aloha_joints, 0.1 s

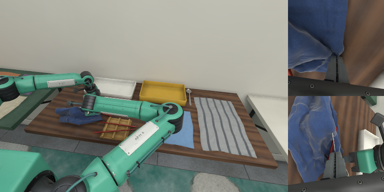R joints 97 44 -99 124 -127 52 -19, 585 -65 88, 58 44 -68, 67 22 71, 2. L joints 95 3 -102 62 -75 75 -25, 687 -76 14, 0 -14 -99, 99 15 -2, 2. Torso joints 479. Base. Camera -41 -431 698, 78 4 -62, 8 -100 4
[1.661, 0.057, -1.782, 1.083, -1.316, 1.310, -0.431, 0.02, 1.692, 0.764, -1.728, 2.156, -2.211, 0.916, -0.334, 0.02, 0.479, 0.000, 0.000, 0.000]

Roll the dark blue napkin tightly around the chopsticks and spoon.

[1.666, 0.055, -1.779, 1.078, -1.312, 1.317, -0.434, 0.13, 1.692, 0.765, -1.727, 2.156, -2.212, 0.916, -0.334, 0.00, 0.479, 0.000, 0.000, 0.000]
